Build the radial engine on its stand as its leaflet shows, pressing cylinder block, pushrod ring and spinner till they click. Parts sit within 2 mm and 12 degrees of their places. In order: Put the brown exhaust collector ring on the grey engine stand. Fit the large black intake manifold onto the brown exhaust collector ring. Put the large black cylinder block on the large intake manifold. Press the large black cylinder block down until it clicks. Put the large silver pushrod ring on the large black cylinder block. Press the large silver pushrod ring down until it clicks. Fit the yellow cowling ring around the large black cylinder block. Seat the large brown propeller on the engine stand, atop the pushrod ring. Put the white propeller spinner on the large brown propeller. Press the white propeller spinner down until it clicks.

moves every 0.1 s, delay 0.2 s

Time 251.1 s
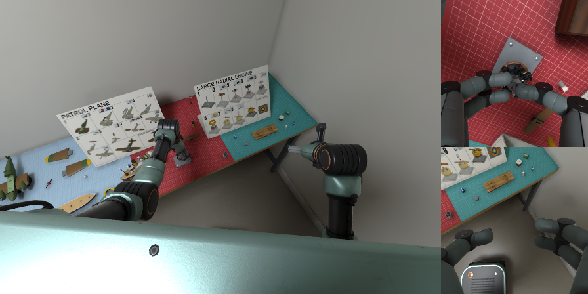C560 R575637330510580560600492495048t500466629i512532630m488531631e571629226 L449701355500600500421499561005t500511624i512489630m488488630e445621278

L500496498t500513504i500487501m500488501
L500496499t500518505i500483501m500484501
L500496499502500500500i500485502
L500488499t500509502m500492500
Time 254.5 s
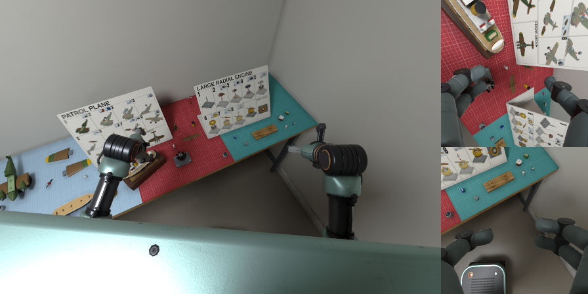C560 R575637330509580560600492495048t500466629i512532630m488531631e571629226 L420655340483582555491443582075t500548646i512456647m488456647e410622233

L465503458491518521500t500499500
L467511455490517520500t500505500
L469517454489516518500t500502500m500497500
L470522453488515517500
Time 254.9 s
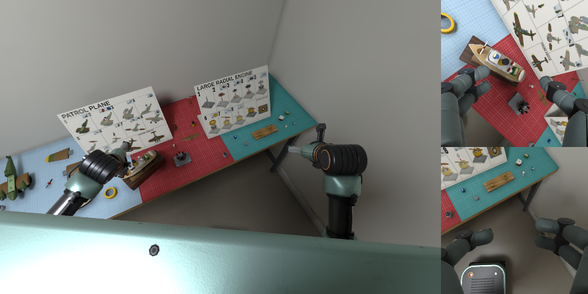C560 R575637331510580560600492495048t500466629i512532630m488531631e571629226 L407655325473582551527456586067t500543646i512459647m488459647e390608225

L470524452488515517500
L472523453488514516500
L474521457488513514500
L480516467490509510500
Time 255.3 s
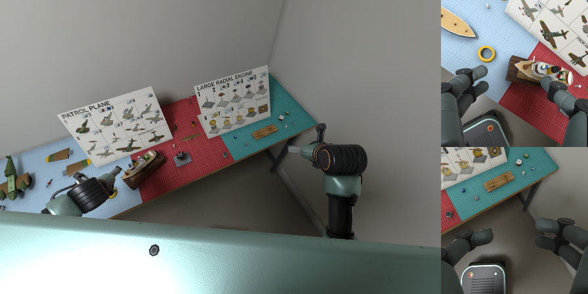C560 R575637331510580560600492495048t500466629i512532630m488531631e571629226 L392666302462582543557485580069t500544646i512457647m488457647e373583219

L487510478494506507500
L494504489497503504500
L498501496
hold
